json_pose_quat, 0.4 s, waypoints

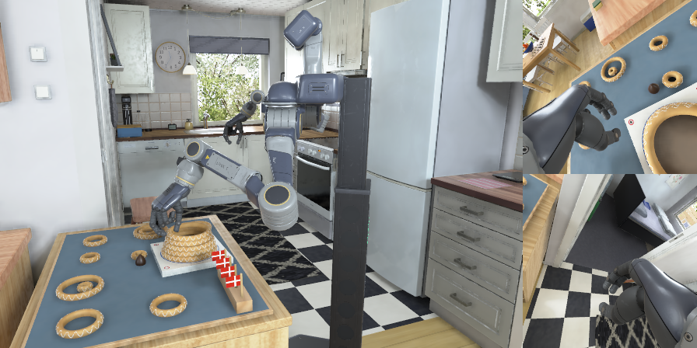R 457 -385 291, 1 0 -100, 98 20 1, 23, tips 15 28 124, 24 66 125, 6 65 125, -10 40 66, -22 39 59. L 370 390 148, -6 -6 -100, -70 -71 8, 23, tips 15 -28 124, 24 -66 125, 6 -65 125, -10 -40 66, -22 -39 60. Base. Camera -175 1310 547, 27 -94 -22, -96 -28 -1
{"right": {"position": [0.457, -0.385, 0.291], "rotation": [0.003, 0.631, 0.776, 0.002], "gripper": 0.023, "thumb": [0.015, 0.028, 0.124], "index": [0.024, 0.066, 0.125], "middle": [0.006, 0.065, 0.125], "ring": [-0.010, 0.040, 0.066], "little": [-0.022, 0.039, 0.059]}, "left": {"position": [0.370, 0.390, 0.148], "rotation": [0.039, 0.924, -0.381, -0.016], "gripper": 0.023, "thumb": [0.015, -0.028, 0.124], "index": [0.024, -0.066, 0.125], "middle": [0.006, -0.065, 0.125], "ring": [-0.010, -0.040, 0.066], "little": [-0.022, -0.039, 0.060]}, "base": [0.000, 0.000, 0.000]}

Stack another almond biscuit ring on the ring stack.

{"right": {"position": [0.458, -0.385, 0.290], "rotation": [0.002, 0.631, 0.776, 0.002], "middle": [0.006, 0.066, 0.125], "ring": [-0.010, 0.040, 0.065], "little": [-0.021, 0.039, 0.060]}, "left": {"position": [0.443, 0.310, 0.149], "rotation": [0.013, 0.824, -0.566, -0.003], "thumb": [0.015, -0.029, 0.124], "index": [0.023, -0.066, 0.125], "middle": [0.006, -0.066, 0.125], "ring": [-0.010, -0.040, 0.065], "little": [-0.021, -0.039, 0.060]}}
